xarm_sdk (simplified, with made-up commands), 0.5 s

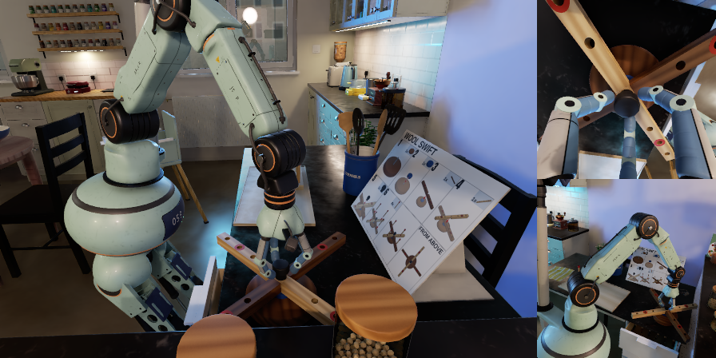R 412 -266 100, 0 0 -100, -98 21 0, 40, tips 0 -28 145, 28 11 145, -20 18 145. Base. Camera 462 -783 527, -12 91 -40, 99 12 -3
arm.set_servo_cartesian([412.3, -266.5, 99.9, -180.0, 0.1, -102.2])
arm.set_gripper_position(242)
arm.move_thumb(0.0, -28.0, 145.4)
arm.move_index(27.7, 10.6, 145.4)
arm.move_middle(-20.2, 18.1, 144.8)
base.move(0.0, 0.0, 0.0)

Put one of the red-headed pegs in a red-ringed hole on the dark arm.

arm.set_servo_cartesian([412.6, -260.3, 126.2, -180.0, 0.1, -100.7])
arm.set_gripper_position(286)
arm.move_thumb(0.0, -32.0, 145.9)
arm.move_index(28.4, 15.4, 147.1)
arm.move_middle(-27.2, 16.1, 146.8)
